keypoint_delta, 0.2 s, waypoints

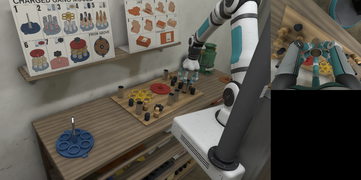R 367 580 1110, 0 100 0, -94 0 -35, 32, tips 0 -23 146, 22 -7 146, 14 19 146, -15 20 146, -22 -7 146. Base. Camera 723, 4 52 86, 100 -7 0

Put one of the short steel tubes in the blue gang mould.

R469453482485500494512499504t500509495i488504493m492489493r509488493l513505493 B499499500
